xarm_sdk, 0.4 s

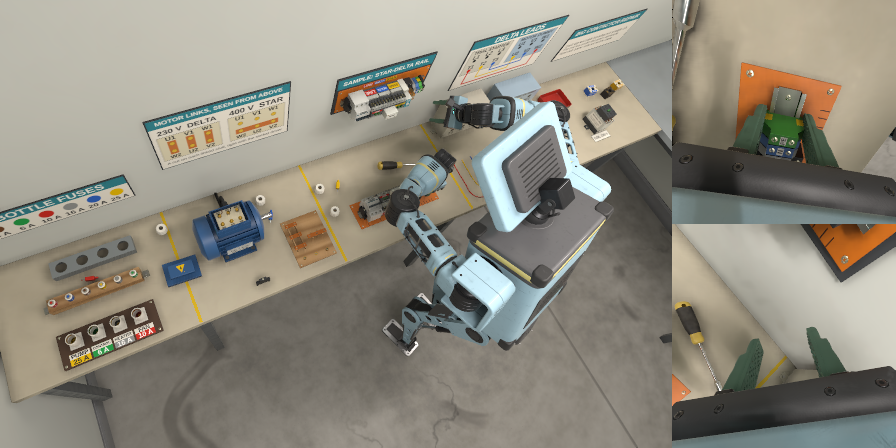R 571 -232 258, 72 2 -69, 55 -62 56, 53. L 408 -115 24, 0 1 -100, -96 28 1, 41. Base. Camera 155 885 1560, 21 -36 -91, -66 -74 14
right.set_servo_cartesian([570.9, -231.8, 257.8, 141.0, -27.3, 62.2])
right.set_gripper_position(407)
left.set_servo_cartesian([408.0, -115.4, 24.0, 179.6, 0.5, -106.0])
left.set_gripper_position(316)
base.move(0.0, 0.0, 0.0)

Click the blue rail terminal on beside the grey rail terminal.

right.set_servo_cartesian([571.1, -231.8, 256.8, 141.0, -27.2, 62.1])
left.set_servo_cartesian([407.9, -116.4, 25.0, 179.6, 0.5, -106.0])
left.set_gripper_position(409)
base.move(0.1, 0.0, 0.0)
